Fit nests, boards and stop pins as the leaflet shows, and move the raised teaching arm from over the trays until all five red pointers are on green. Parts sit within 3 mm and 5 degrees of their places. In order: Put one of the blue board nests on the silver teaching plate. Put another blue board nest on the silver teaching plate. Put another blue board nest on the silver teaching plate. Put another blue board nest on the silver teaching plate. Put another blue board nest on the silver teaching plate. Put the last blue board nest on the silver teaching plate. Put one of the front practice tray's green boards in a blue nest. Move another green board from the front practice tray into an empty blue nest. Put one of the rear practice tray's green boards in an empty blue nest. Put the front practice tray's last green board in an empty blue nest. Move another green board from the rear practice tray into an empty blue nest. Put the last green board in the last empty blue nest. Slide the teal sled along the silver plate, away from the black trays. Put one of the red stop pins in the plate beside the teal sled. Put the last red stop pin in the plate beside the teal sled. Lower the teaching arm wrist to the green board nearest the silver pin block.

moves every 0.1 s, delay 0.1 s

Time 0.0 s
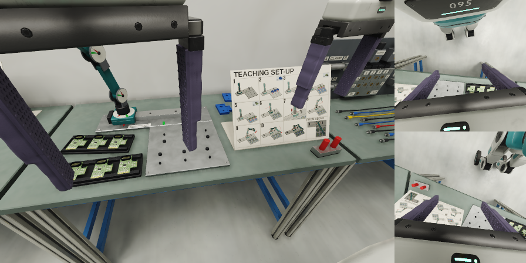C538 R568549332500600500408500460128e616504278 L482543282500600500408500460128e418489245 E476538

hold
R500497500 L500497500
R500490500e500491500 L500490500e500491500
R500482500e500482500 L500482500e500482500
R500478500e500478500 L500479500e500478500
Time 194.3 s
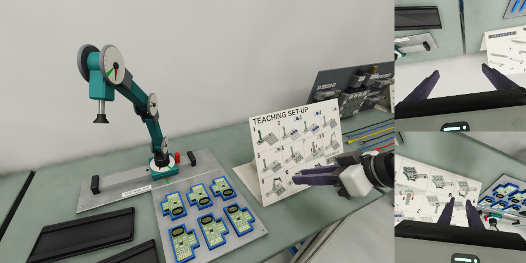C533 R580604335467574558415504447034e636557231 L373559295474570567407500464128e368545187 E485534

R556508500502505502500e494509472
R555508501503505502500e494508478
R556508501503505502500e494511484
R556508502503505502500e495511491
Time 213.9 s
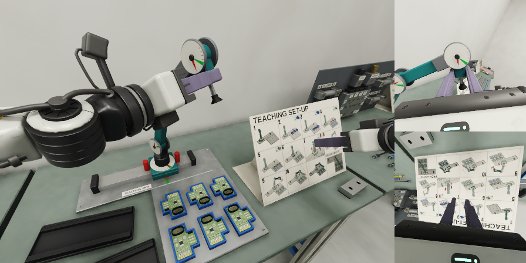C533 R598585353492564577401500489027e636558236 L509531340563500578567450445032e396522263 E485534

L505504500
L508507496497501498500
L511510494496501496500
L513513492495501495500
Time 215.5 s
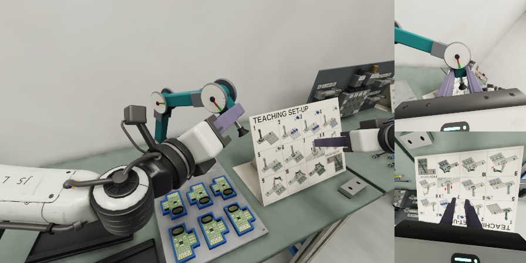C533 R598585353492564577401500489027e636558236 L521548333561499579555429457032e405540274 E485534

L506513496500502502500
L510519493502502504500
L514524490503502507500
L516530488505502509500
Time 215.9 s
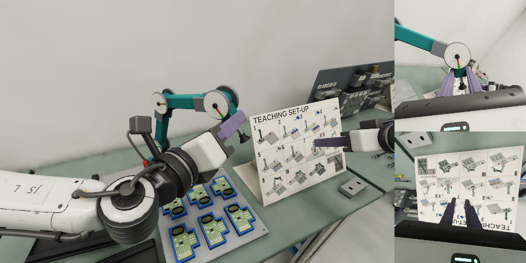C533 R598585353492564577401500489027e637558236 L523552331561499579557432455032e407543275 E485534

L517535487506502511500
L516538487507502512500
L515540488507502512500e517513506
L513541489506502512500
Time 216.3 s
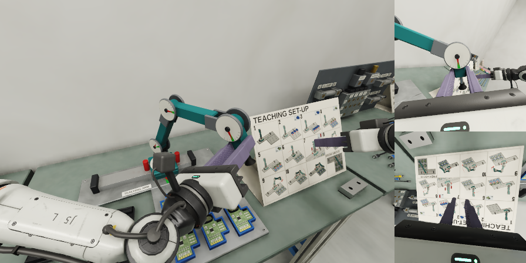C533 R598585353492564577401500489027e636558236 L528566326561498579566446448032e414550278 E485534

L512541491506502512500
L510542492506502513500
L508542493506502513500e514513502
L506543494506501513500e514512502
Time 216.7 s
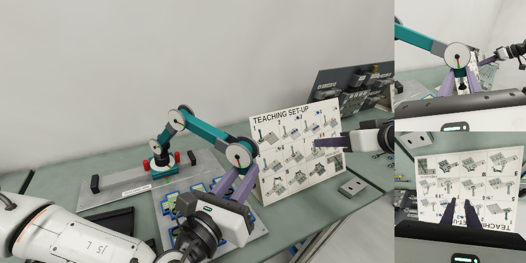C533 R598585353492564577401500489027e637558236 L532582323561497579573464442032e421558280 E485534

L505544496506501513500e513513501
L503544497506501513500e512513500
L501543498506501513500e511513499
L500538499504501512500e508512498
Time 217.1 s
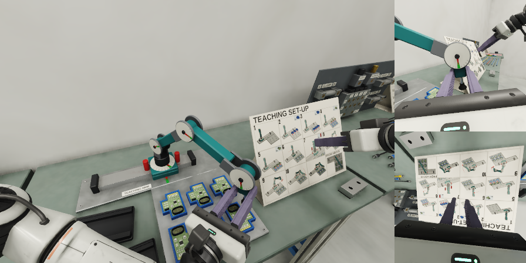C533 R598585353492564577401500489027e637558236 L534599322562497579577484439032e427564280 E485534

L500531500503500510500e503514496
L500523500501500508500e498514495
L500516499500500506500e496510496
hold
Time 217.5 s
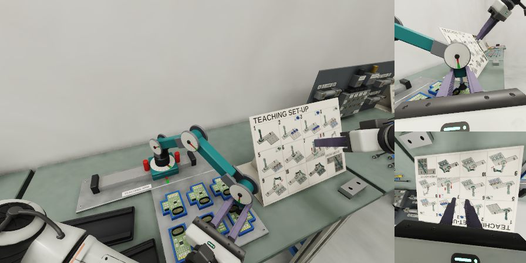C533 R598585353492564577401500489027e637558236 L533610322562497578578498438032e429571278 E485534

L501507499
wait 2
L501504499498501503522
L501502499
hold
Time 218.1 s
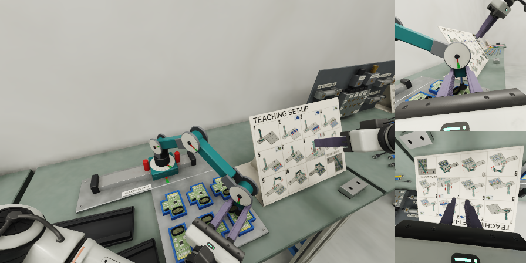C533 R598585353492564577401500489027e636558236 L533611322562497578578499438032e429572278 E485534

hold
L499501501499500501500
hold
hold
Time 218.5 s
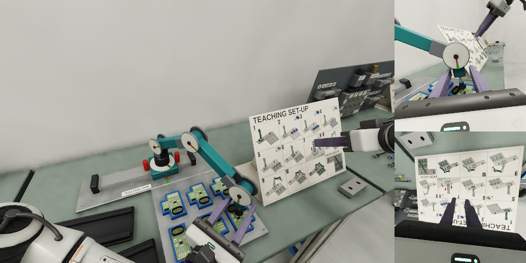C533 R598585353492564577401500489027e636558236 L533612322562500578578500438054e428572278 E485534

hold
L497500497
L494500492
L489500486
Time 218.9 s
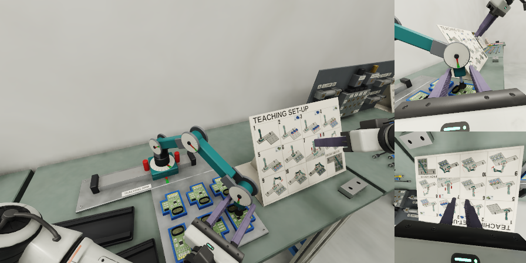C533 R598585353492564577401500489027e636558236 L532612321562500578578500438054e428572278 E485534

L484499481e482508492
L482494478e476509489
L482487478e477502491
L484479479e481492496
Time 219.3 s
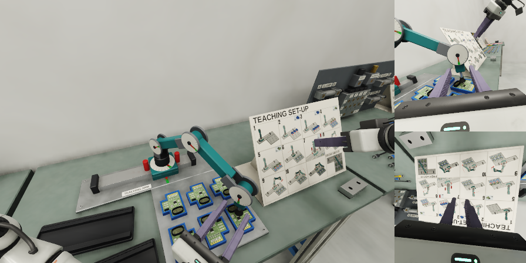C533 R598585353491564577401500489027e636558236 L525609311562500578578500438054e418574274 E485534

L486474481
L489478486
L493485491
L496493496
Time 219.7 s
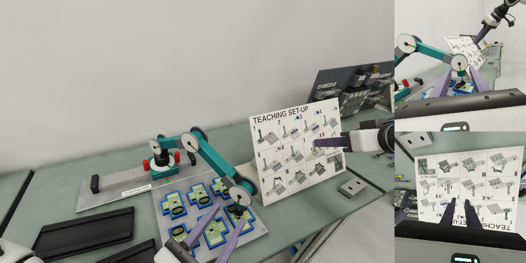C533 R598585353491564577401500489027e636558236 L520600305562500578578500438054e413570273 E485534

hold
hold
hold
hold
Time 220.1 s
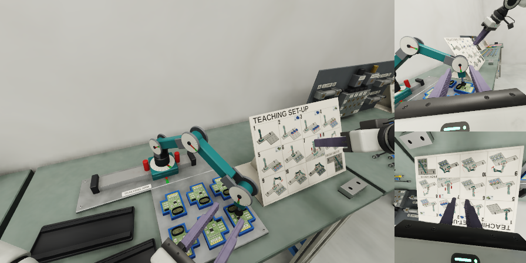C533 R598585353492564577401500489027e636558236 L519599305562500578578500438054e412569273 E485534

hold
hold
hold
hold
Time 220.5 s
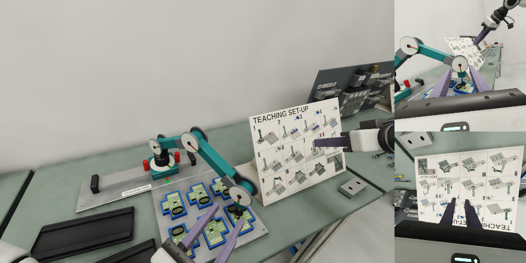C533 R598585353492564577401500489027e636558236 L519599305562500578578500438054e412569273 E485534

done
